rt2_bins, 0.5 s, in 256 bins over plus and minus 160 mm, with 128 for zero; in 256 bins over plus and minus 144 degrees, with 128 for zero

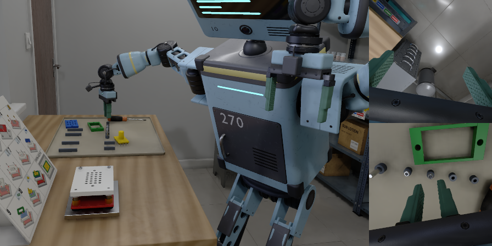R 125 -785 75, -1 0 -100, -21 -98 0, 23. L 331 277 338, 0 0 -100, 0 100 0, 110. Base. Camera 994 616 491, -68 -68 -26, -72 70 5

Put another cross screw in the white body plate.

0 128 128 98 128 128 128 203 128 128 128 128 128 128 0 128 128 128
